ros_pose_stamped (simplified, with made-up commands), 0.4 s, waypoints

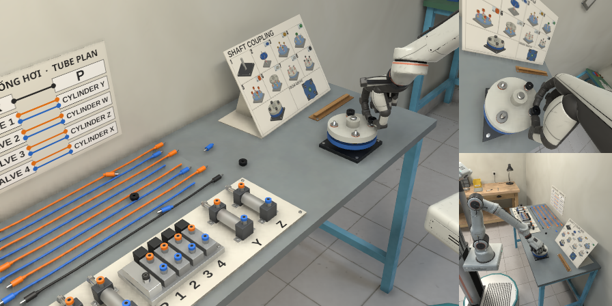R 535 30 79, 0 0 -100, 92 -40 0, 8, tips 19 45 155, 30 84 156, 9 63 99, -14 59 88, -31 57 79. Base. Camera -411 1035 880, 73 -39 -56, -50 -87 -4
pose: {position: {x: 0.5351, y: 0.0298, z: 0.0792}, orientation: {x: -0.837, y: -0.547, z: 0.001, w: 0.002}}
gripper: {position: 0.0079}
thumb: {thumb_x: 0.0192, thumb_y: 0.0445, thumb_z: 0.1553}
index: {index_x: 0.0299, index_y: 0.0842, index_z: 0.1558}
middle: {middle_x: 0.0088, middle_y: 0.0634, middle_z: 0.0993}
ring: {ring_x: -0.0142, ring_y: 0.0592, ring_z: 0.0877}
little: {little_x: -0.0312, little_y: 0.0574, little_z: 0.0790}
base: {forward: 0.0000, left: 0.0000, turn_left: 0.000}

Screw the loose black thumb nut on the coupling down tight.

pose: {position: {x: 0.5352, y: 0.0307, z: 0.0795}, orientation: {x: -0.837, y: -0.547, z: 0.001, w: 0.002}}
gripper: {position: 0.0112}
thumb: {thumb_x: 0.0248, thumb_y: 0.0408, thumb_z: 0.1552}
index: {index_x: 0.0258, index_y: 0.0886, index_z: 0.1556}
middle: {middle_x: 0.0088, middle_y: 0.0634, middle_z: 0.0985}
ring: {ring_x: -0.0143, ring_y: 0.0593, ring_z: 0.0872}
little: {little_x: -0.0308, little_y: 0.0574, little_z: 0.0790}
base: {forward: 0.0001, left: 0.0001, turn_left: 0.000}
